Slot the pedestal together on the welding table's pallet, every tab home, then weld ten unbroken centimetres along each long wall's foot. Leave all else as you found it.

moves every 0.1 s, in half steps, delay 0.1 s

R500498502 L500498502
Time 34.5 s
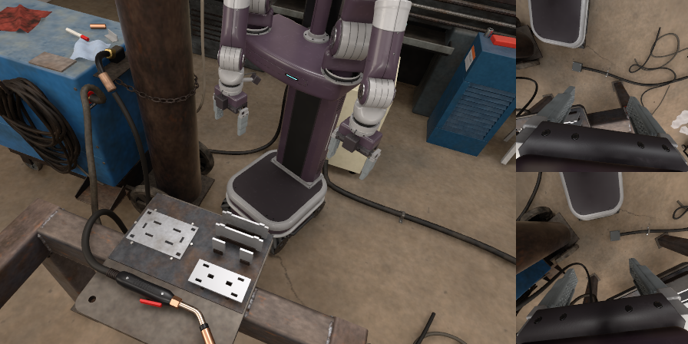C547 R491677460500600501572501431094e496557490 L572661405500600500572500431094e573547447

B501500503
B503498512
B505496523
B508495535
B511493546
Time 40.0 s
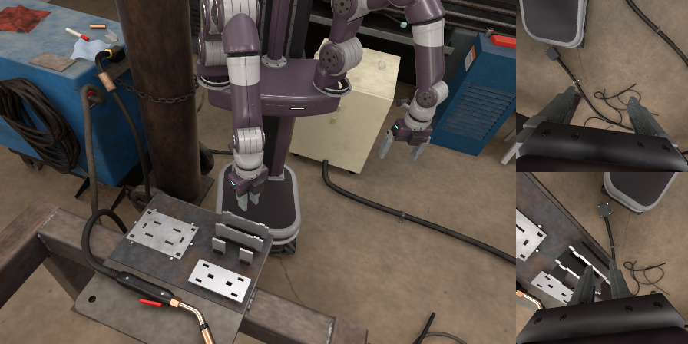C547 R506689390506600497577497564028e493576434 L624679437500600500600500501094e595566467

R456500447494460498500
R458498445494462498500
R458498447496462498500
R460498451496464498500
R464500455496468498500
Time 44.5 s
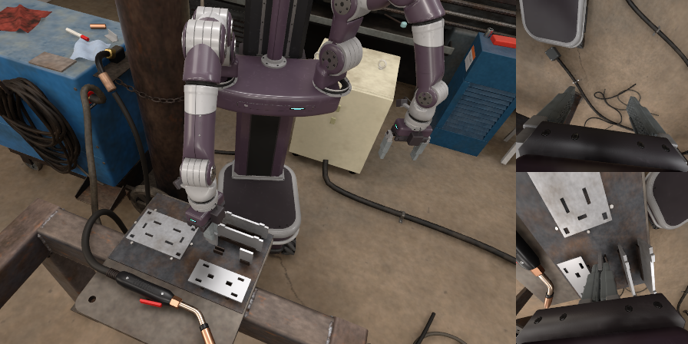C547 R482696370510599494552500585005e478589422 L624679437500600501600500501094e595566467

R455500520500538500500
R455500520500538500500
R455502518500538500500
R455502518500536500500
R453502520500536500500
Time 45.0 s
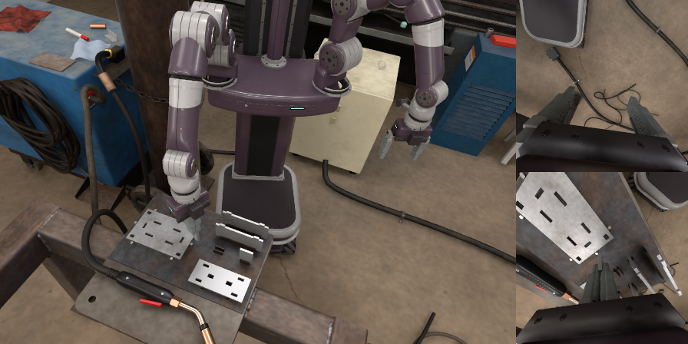C547 R471697374508599490578500562005e472587424 L624679437500600501600500501094e595566467

R453502520500538500500
R455502518500538500500
R455500518500538500500
R455502520500536500500
R455502520500536500500
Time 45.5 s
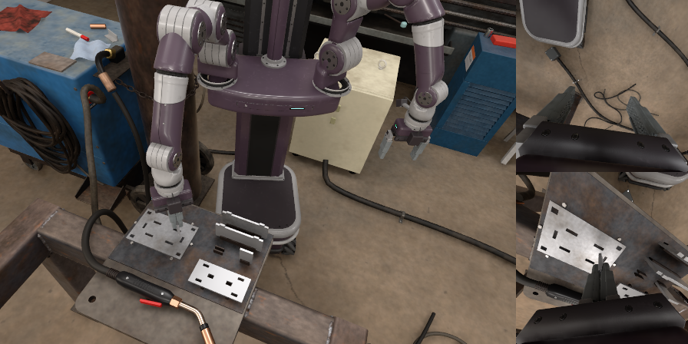C547 R458698379504599488595500532005e465585427 L624679437500600501600500501094e595566467

R455502520500538500500
R455502520500538500500
R455502518500538502500
R455500518500536502500
R455500520500536500500
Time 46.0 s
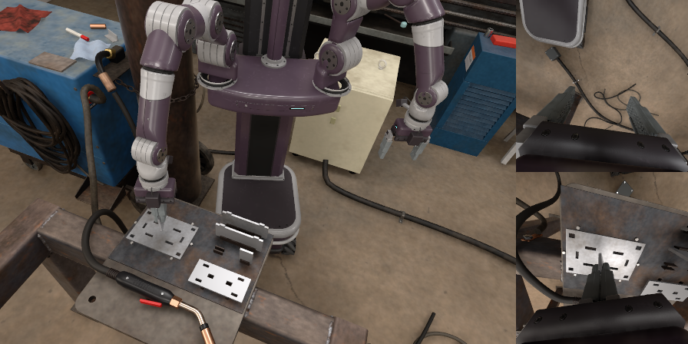C547 R447699384500599488600500498005e459585429 L624679437500600500600500501094e595566467

R455502520500536500500
R459502517500534500500
R463500515500530500500
R472500513500524500500
R482500509500516500500
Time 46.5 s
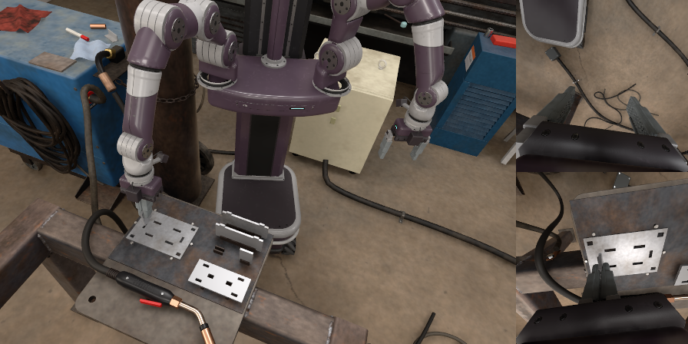C547 R436700388497599488595500468005e454585431 L624679437500600501600500501094e595566467

R492498506
R496496502500502502500
R500498502
hold
hold
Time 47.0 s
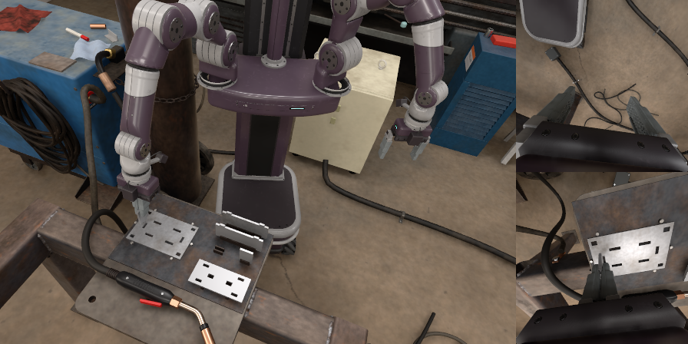C547 R434700388495599489593500464005e452585431 L624679437500600501600500501094e595566467

hold
hold
R500498496
R502500490
R502502490
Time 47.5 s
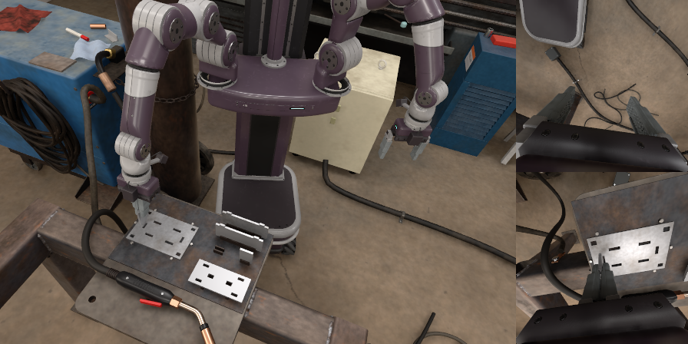C547 R434700388495599489593500464005e453585431 L624679437500600500600500501094e595566467

R500504492
R500504498
R500506500
R502506502
R500506502
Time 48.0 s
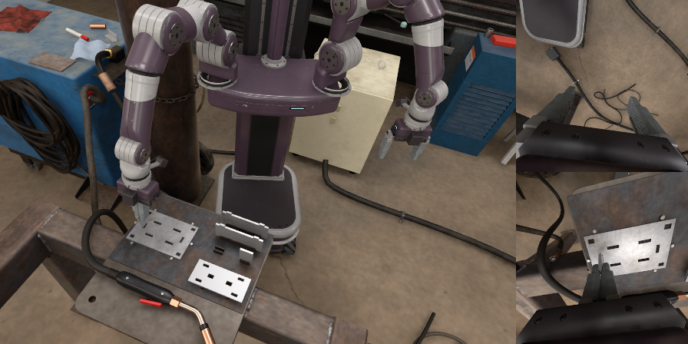C547 R434702386495599489593500464005e453587429 L624679437500600500600500501094e595566467

R500506502
R500506502
R500506502
R500508502
hold
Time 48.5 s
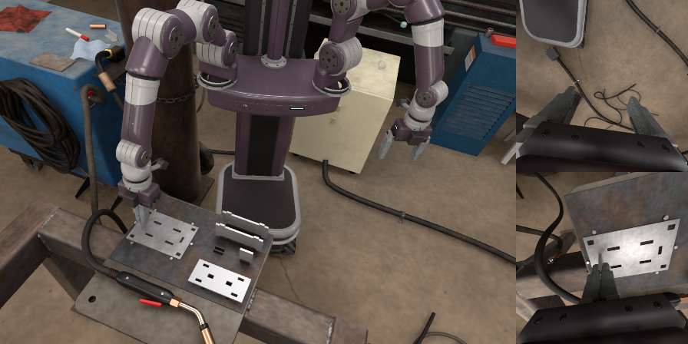C547 R434704386495599488593500464005e452589429 L624679437500600501600500501094e595566467

hold
hold
R500498502
hold
hold
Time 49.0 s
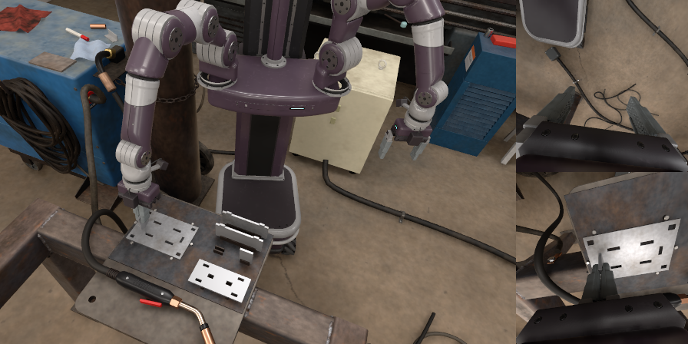C547 R434704386495599489593500464005e452589428 L624679437500600501600500501094e595566467

hold
R500498502500500500511
hold
hold
R500498500
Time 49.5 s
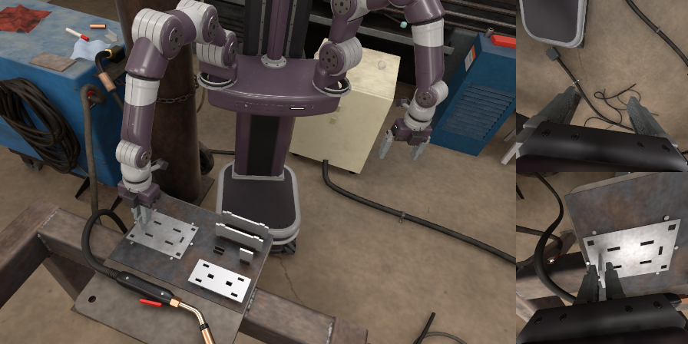C547 R434704386495599489593500464016e452589428 L624679437500600501600500501094e595566467

R500492500
R500476502
R502458502500500500508
R506442502500498500500
R514444498500490500500
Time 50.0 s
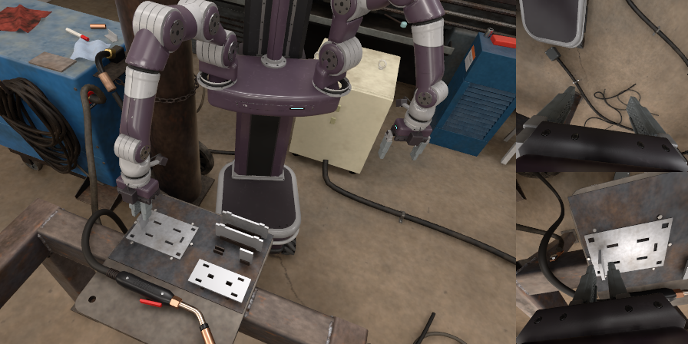C547 R434699386495599488593500464024e453586430 L624679437500600501600500501094e595566467

R532464489500478500500
R549486482500468498500
R557498480500464500500
R559498480500462500500
R559498482500462500500
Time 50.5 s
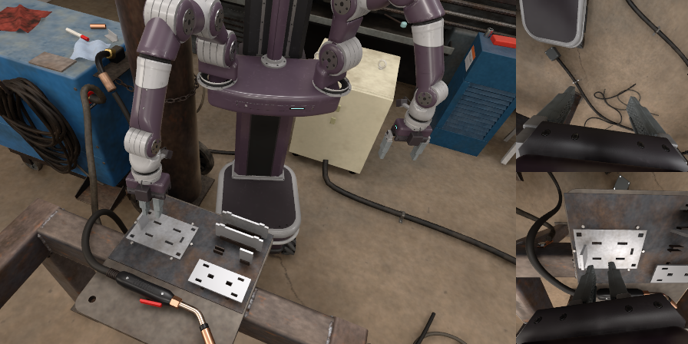C547 R445693382498599488599501487024e459581431 L624679436500600501600500501094e595566467

R559498482500462500500
R559500480500462498500
R559498480500462498500
R559498480500462500500
R559498480500462500500
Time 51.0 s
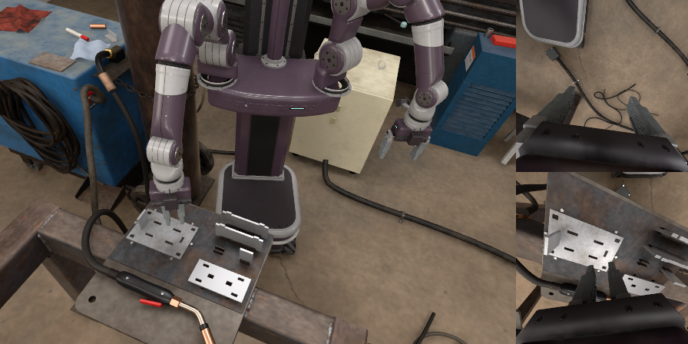C547 R461692377502599488598500522024e466582428 L624679437500600501600500501094e595566467

R559500480500462500500
R559500482498462498500
R559498480498462498500
R559498480500462500500
R559498482500462500500
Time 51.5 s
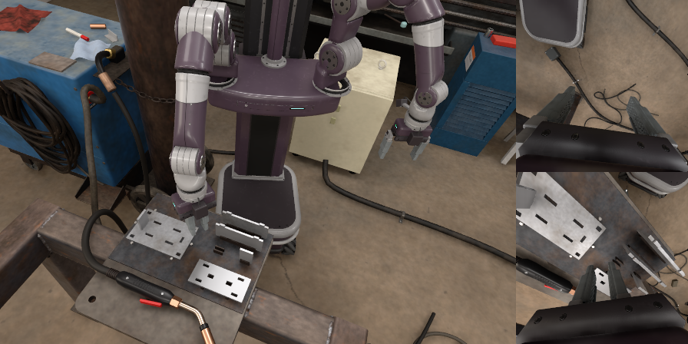C547 R476693371506599490584500554024e474584425 L624679437500600500600500501094e595566467

R559498482500462500500
R557498482500462498500
R557498480498462498500
R557498480498462500500
R557498482500464500500
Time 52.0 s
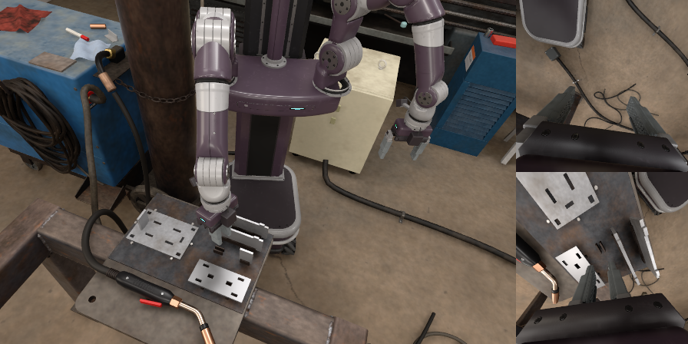C547 R492693366509599492560500580024e482588422 L624679437500600500600500501094e595566467

R553498484500466500500
R544498486500470498500
R532498491498480498500
R520498493498488498500
hold
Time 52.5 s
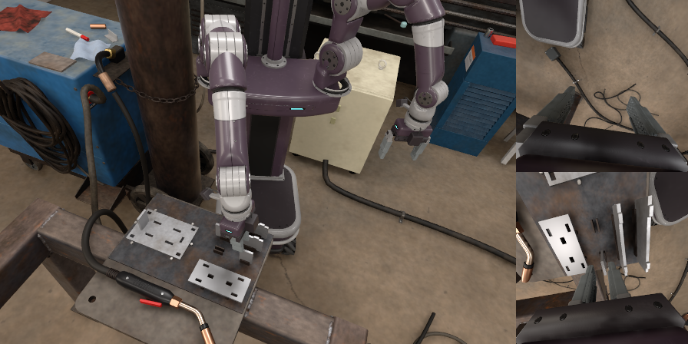C547 R504693362511599495538500593024e489593420 L624679437500600501600500501094e595566467

R500498502500498500500
hold
hold
hold
hold
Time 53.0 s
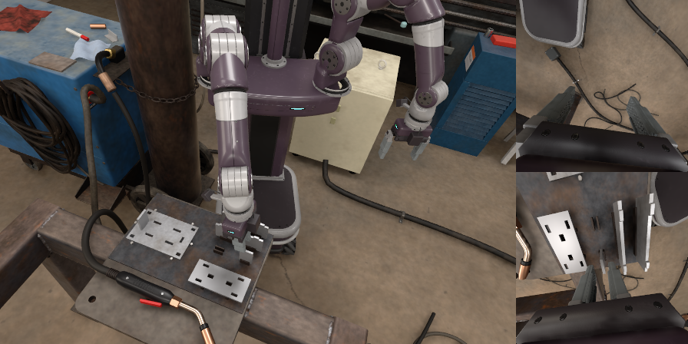C547 R504693362511599495536500593024e489594420 L624679437500600500600500501094e595566467

hold
R508514498
R516528493
R514540496
R508540498
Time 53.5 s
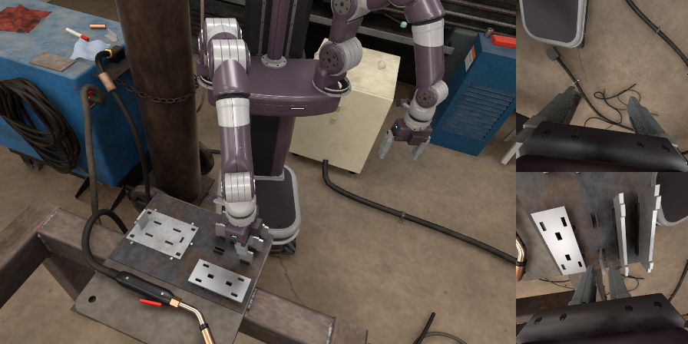C547 R506697361511599496536500593024e490597418 L624679437500600500600500501094e595566467

R502538500
R500530500
R498518502
hold
hold
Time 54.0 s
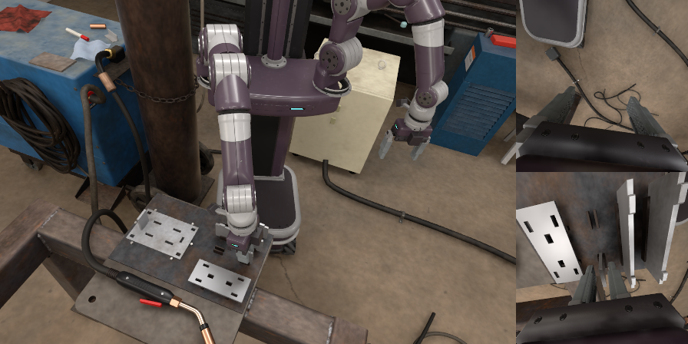C547 R507705361511599496536500593024e491603416 L624679437500600500600500501094e595566467

R500498502500500500476
hold
hold
hold
hold
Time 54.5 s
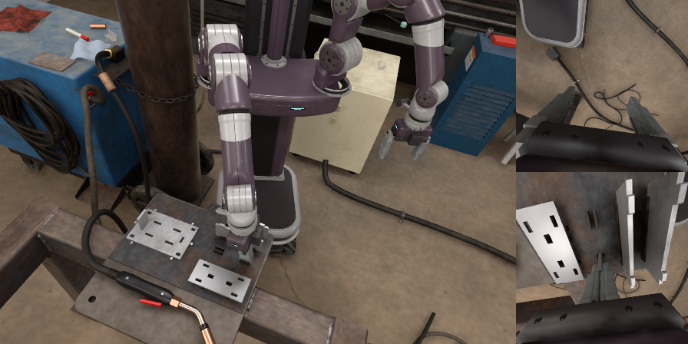C547 R507705361511599496536500593005e491603416 L624679437500600501600500501094e595566467

hold
R498480500
R498462500
R494454502498504500500
R488460504498510500500
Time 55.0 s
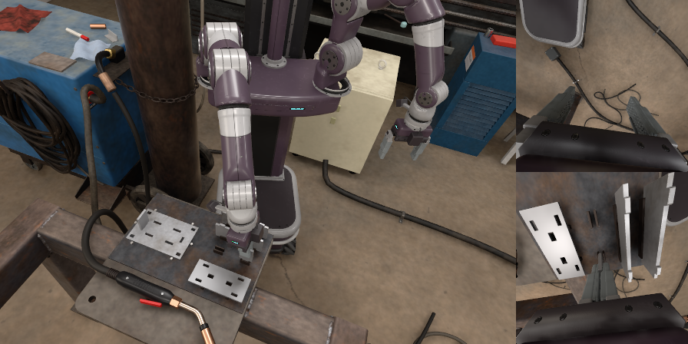C547 R507700361511599496537500593005e491601417 L624679437500600501600500501094e595566467

R478474509500522500500
R468490513502532500500
R462500513500536500500
R460502513500536500500
R463502515500536500500
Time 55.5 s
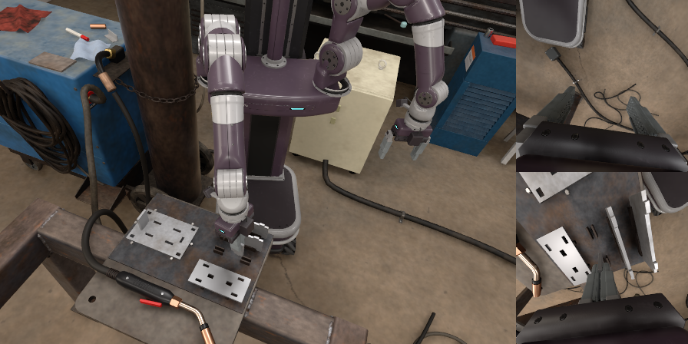C547 R500696363510599493558501581005e488594420 L624679437500600501600500501094e595566467

R463502515500538500500
R462500513500538500500
R463502515500538498500
R461500515500538498500
R463502515500536500500
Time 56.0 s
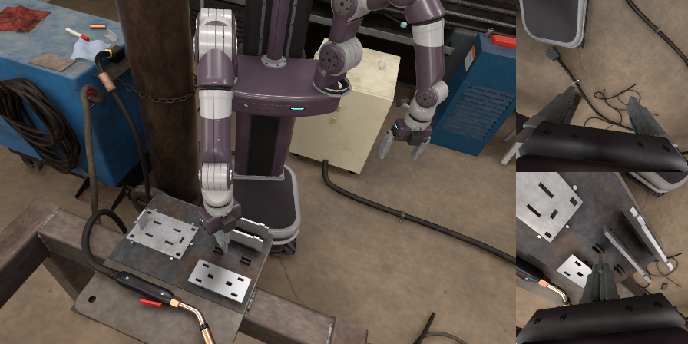C547 R490697366507599489582500557005e483591421 L624679437500600501600500501094e595566467

R462502513500536500500
R463502515502538500500
R460500513500538500500
R461500515500536500500
R463502515500536500500
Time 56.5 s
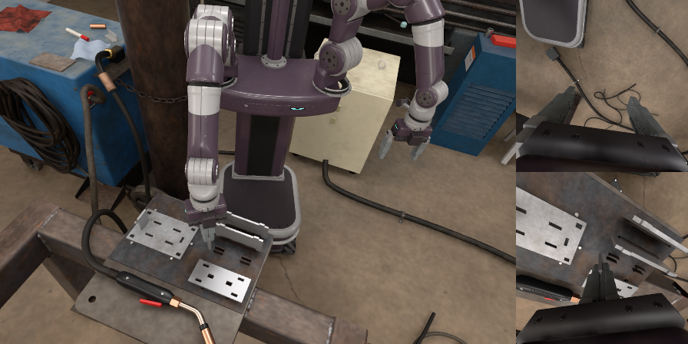C547 R480698370503599488597500526005e479589423 L624679437500600501600500501094e595566467

R463502515500538500500
R463502515500538500500
R461502515500538500500
R463502515500536500500
R463502515500536500500
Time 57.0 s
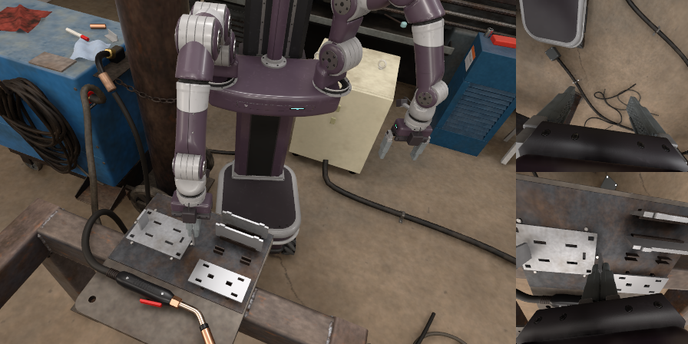C547 R471699374499599488600500492005e474588424 L624679437500600501600500501094e595566467

R464500513500534500500
R470500513500530500500
R476500511500524500500
R484500507500516500500
R492498504
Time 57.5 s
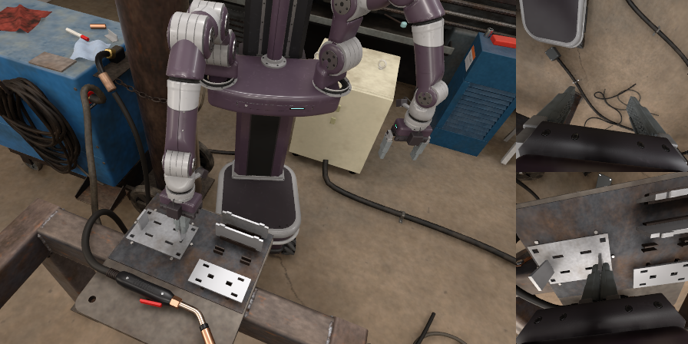C547 R463700376496599488594499465005e470587425 L624679437500600501600500501094e595566467

hold
hold
hold
hold
hold
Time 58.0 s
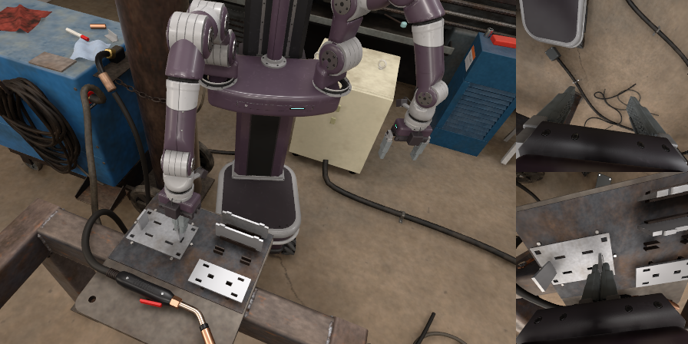C547 R462700377496599488593500464005e470587425 L624679437500600501600500501094e595566467

hold
R498502498
R498506494
R498506496
R498506500
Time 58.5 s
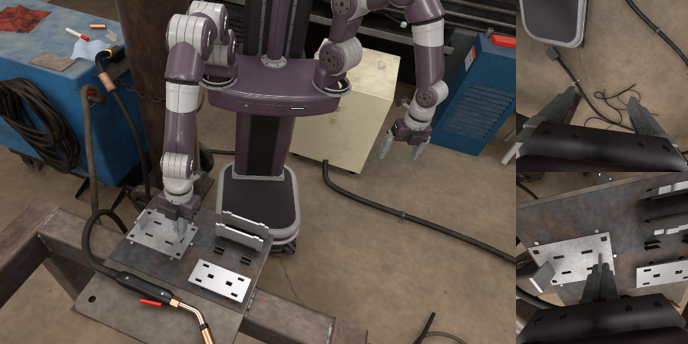C547 R462701376496599489593500464005e470588424 L624679437500600500600500501094e595566467

R498506502
R500506502
R500506500
R500506500
R500506502
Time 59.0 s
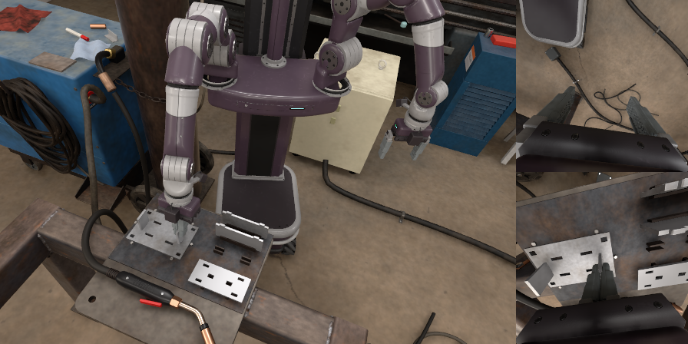C547 R462703376496599488593500464005e470590423 L624679437500600500600500501094e595566467

R500506502
R500504502
hold
hold
R500498502
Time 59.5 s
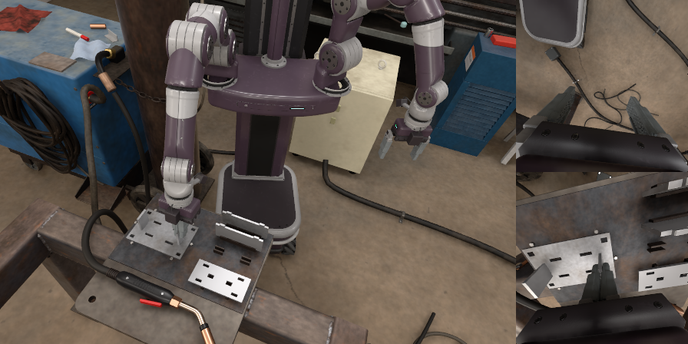C547 R462704376496599488593500464005e470591423 L624679437500600500600500501094e595566467

hold
hold
hold
R500498502500500500511
hold
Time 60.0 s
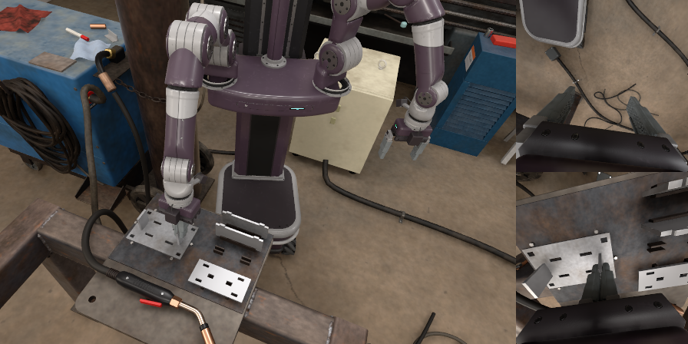C547 R462704376496599488593500464005e470591423 L624679437500600501600500501094e595566467

hold
hold
R498492500
R498476502
R500458502500500500508
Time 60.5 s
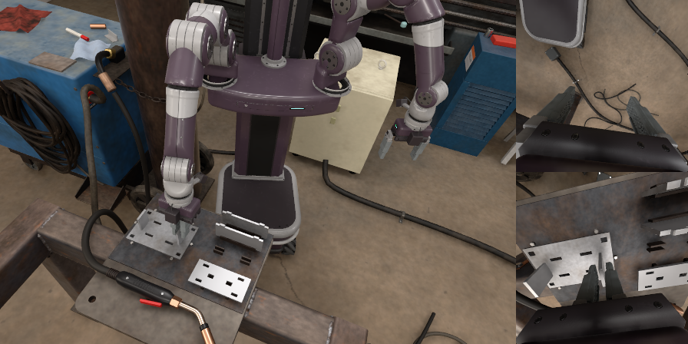C547 R462703375496599489593500464016e470591423 L624679437500600501600500501094e595566467

R502442502500498500500
R508444502502492500500
R518464501502480502500
R526486501504468502500
R530498501504464502500
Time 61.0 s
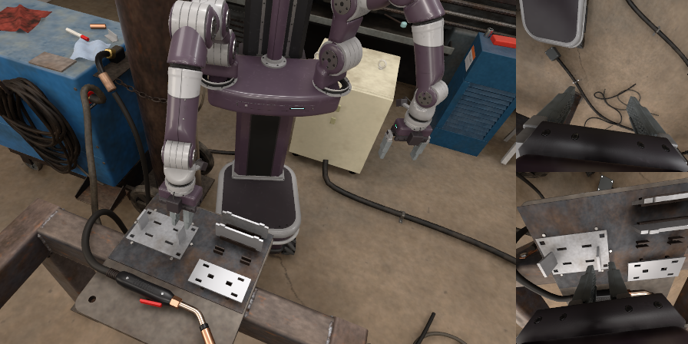C547 R465692376496599489596501474024e471583427 L624679437500600500600500501094e595566467

R530500501502462502500
R530498501502462502500
R530498503504462500500
R530500503504462500500
R532500501502462502500
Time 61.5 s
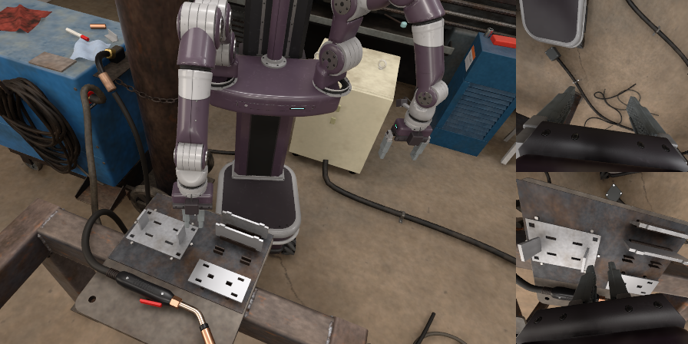C547 R473692376499600491600502508024e475583427 L624679437500600500600500501094e595566467

R532498501502462502500
R530498503504462502500
R530500503504462500500
R530500501502462500500
R530498501502462502500
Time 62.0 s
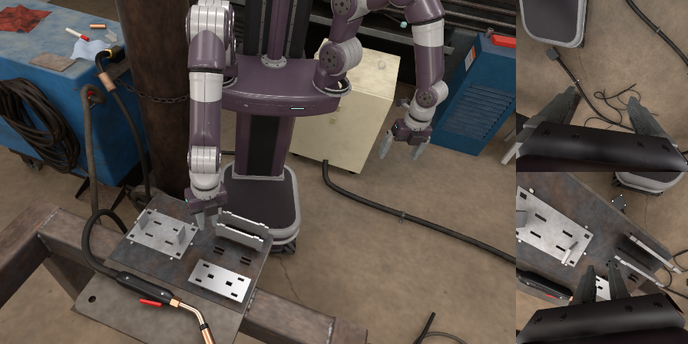C547 R481693376500600494591503542024e479584426 L624679437500600501600500501094e595566467

R530498501502462502500
R532498503502462502500
R530500503504464500500
R530500503504462500500
R528500501502462502500
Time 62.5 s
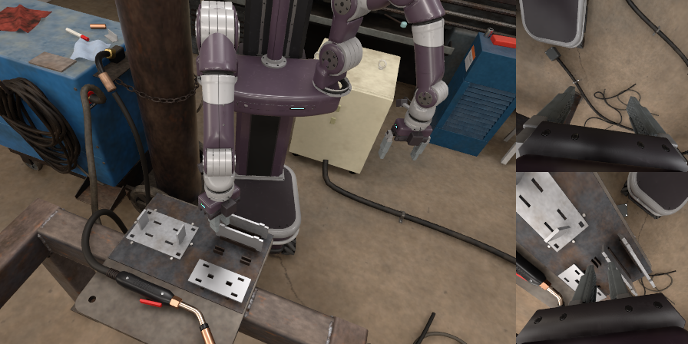C547 R489693376500600497571502571024e484584426 L624679437500600500600500501094e595566467

R530498501502462502500
R530498503502464500500
R526498503502466500500
R522498501502472502500
R516498501502480502500
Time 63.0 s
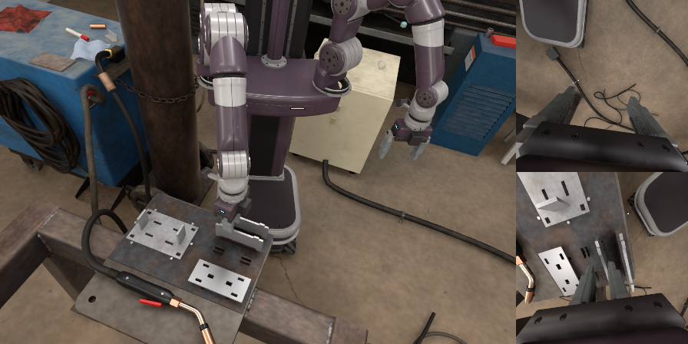C547 R497693376500600499544501590024e488586425 L624679437500600500600500501094e595566467

R510500502502486500500
hold
hold
hold
hold
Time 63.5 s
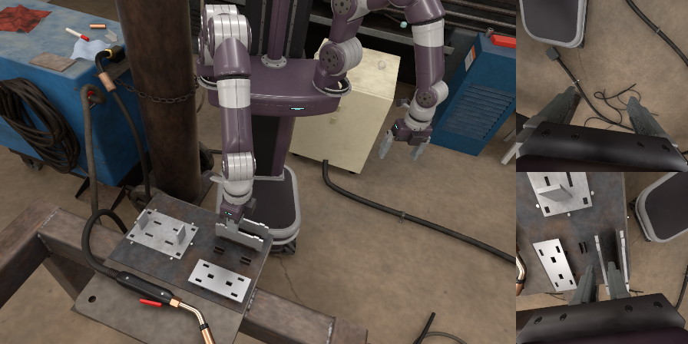C547 R499693376500600500536500593024e490587425 L624679437500600501600500501094e595566467

hold
hold
hold
R508512498
R516528493
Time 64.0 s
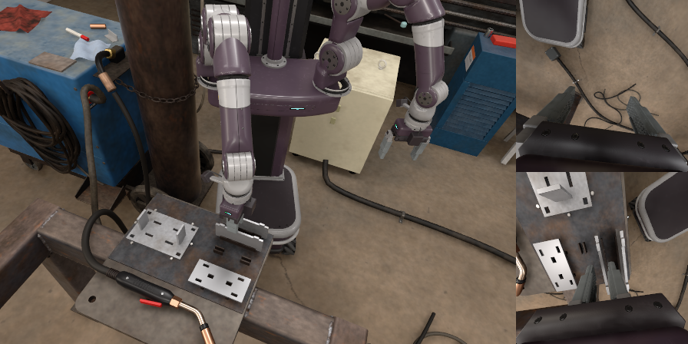C547 R499693376500600500536500593024e490587425 L624679437500600500600500501094e595566467

R514538496
R506540498
R502538500
R500534502
R498518502
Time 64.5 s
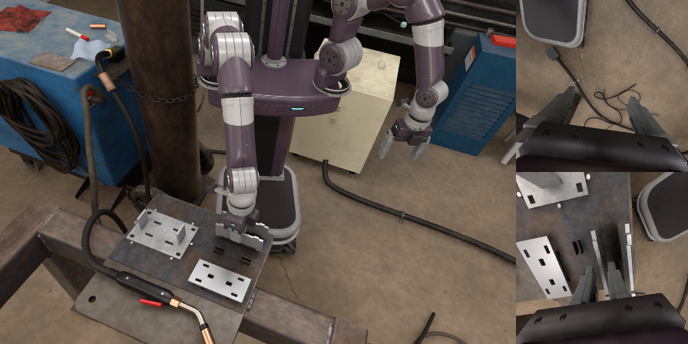C547 R501703375500600501536500593024e492594421 L624679437500600500600500501094e595566467

hold
hold
R500498502498500500476
hold
hold
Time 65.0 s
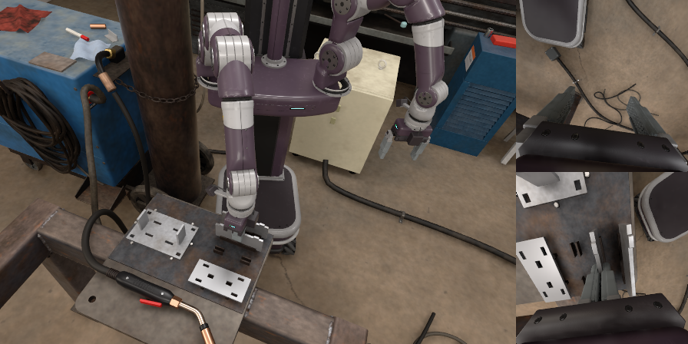C547 R501705375499600500536500593006e492596421 L624679437500600500600500501094e595566467

hold
hold
hold
R498480500
R498458500
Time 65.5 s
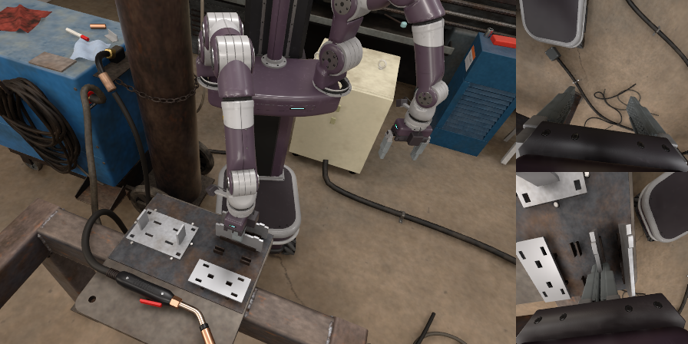C547 R501705375500600500536500593006e492596421 L624679437500600501600500501094e595566467

R498430500
R494414500
R476416501
R454430502
R426458501
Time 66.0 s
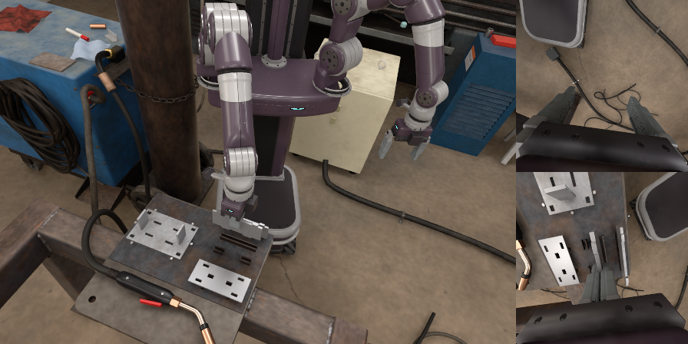C547 R498687375500600499536501593006e490585426 L624679437500600501600500501094e595566467

R404480499
R392492500
R390494500
R388496500500500502500
R388496500
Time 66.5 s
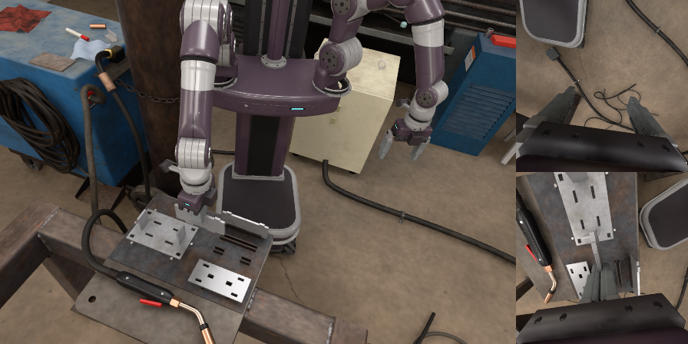C547 R473684374500600500536500593006e477581427 L624679437500600501600500501094e595566467

R388498500
R392500502
R416514503
R442532504
R470552503
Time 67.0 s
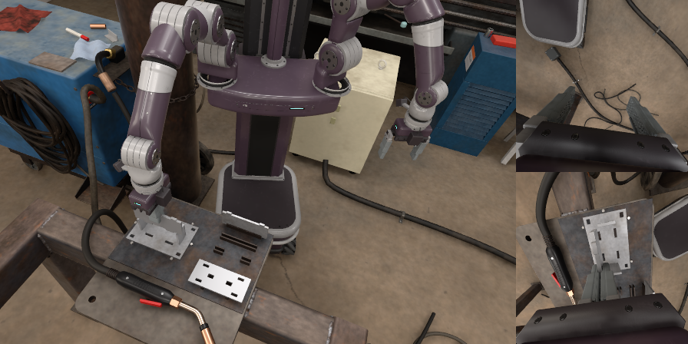C547 R448686374500600500536500593006e462584427 L624679437500600500600500501094e595566467

R488562504
R498554506
R502538504
R502516502
hold
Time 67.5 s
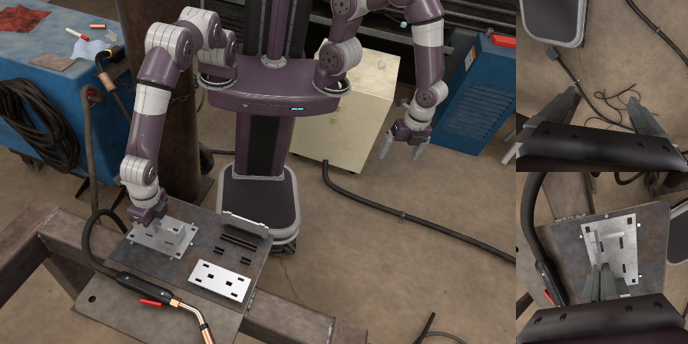C547 R445700375500600500536500593006e459593423 L624679437500600501600500501094e595566467

R500496502
hold
hold
hold
hold
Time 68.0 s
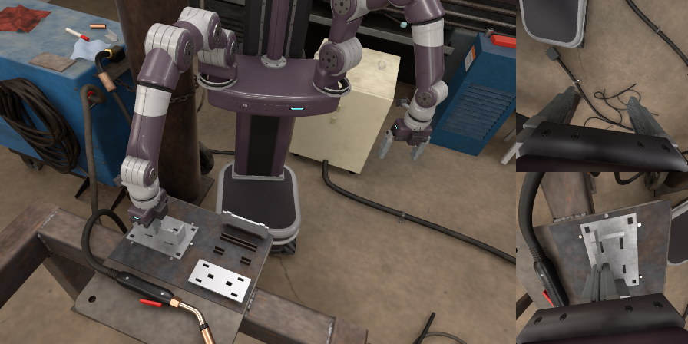C547 R445700375500600500536500593006e459594423 L624679437500600501600500501094e595566467

R504500504
R506506508
R504506506
R502504504
R500504502
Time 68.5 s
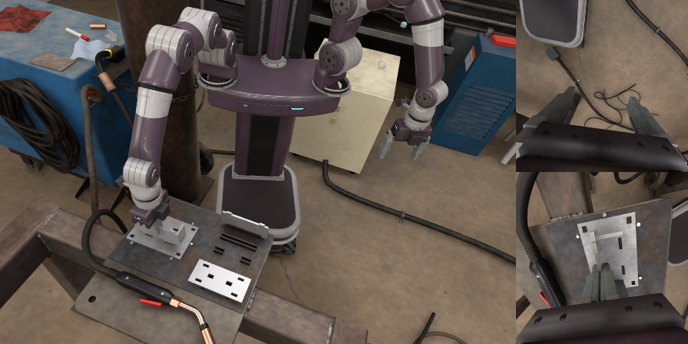C547 R446702376500600500536500593006e459594422 L624679437500600501600500501094e595566467

R500506502
R500504502
R500504502
R500504502
R500504502
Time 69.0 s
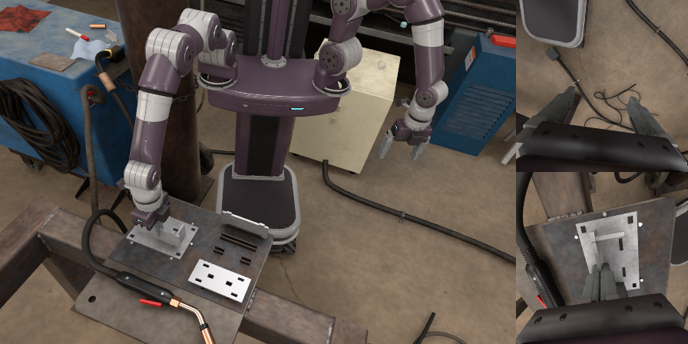C547 R446704376500600500536500593006e459596422 L624679437500600501600500501094e595566467

hold
hold
R500496502
hold
hold
